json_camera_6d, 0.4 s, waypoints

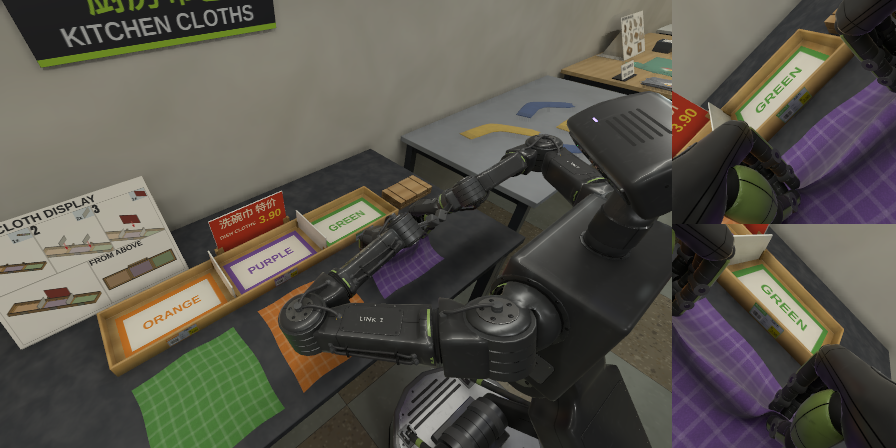R 251 25 1007, 1 75 67, -75 -43 50, 0, tips 16 30 123, 20 44 124, 4 45 124, -12 46 122, -28 49 109. L 122 92 937, 1 74 67, 44 60 -67, 0, tips 15 -32 123, 21 -45 124, 4 -44 124, -12 -47 122, -27 -49 110. Base. Camera 764, -2 -75 -66
{"right": {"position": [0.251, 0.025, 1.007], "rotation": [-0.659, 0.506, -0.557, -0.752, -0.432, 0.498], "gripper": 0.000, "thumb": [0.016, 0.030, 0.123], "index": [0.020, 0.044, 0.124], "middle": [0.004, 0.045, 0.124], "ring": [-0.012, 0.046, 0.122], "little": [-0.028, 0.049, 0.109]}, "left": {"position": [0.122, 0.092, 0.937], "rotation": [0.897, -0.307, 0.319, 0.442, 0.598, -0.668], "gripper": 0.000, "thumb": [0.015, -0.032, 0.123], "index": [0.021, -0.045, 0.124], "middle": [0.004, -0.044, 0.124], "ring": [-0.012, -0.047, 0.122], "little": [-0.027, -0.049, 0.110]}, "base": [0.000, 0.000, 0.000]}

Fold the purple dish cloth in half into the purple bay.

{"right": {"position": [0.251, 0.013, 0.999], "rotation": [-0.659, 0.501, -0.560, -0.752, -0.424, 0.506], "gripper": 0.000, "thumb": [0.016, 0.037, 0.122], "index": [0.020, 0.041, 0.122], "middle": [0.004, 0.044, 0.124], "ring": [-0.012, 0.046, 0.122], "little": [-0.028, 0.049, 0.109]}, "left": {"position": [0.121, 0.081, 0.928], "rotation": [0.897, -0.305, 0.319, 0.441, 0.592, -0.674], "gripper": 0.000, "thumb": [0.016, -0.038, 0.121], "index": [0.020, -0.041, 0.123], "middle": [0.004, -0.044, 0.124], "ring": [-0.012, -0.048, 0.122], "little": [-0.027, -0.049, 0.109]}, "base": [0.000, 0.000, 0.001]}
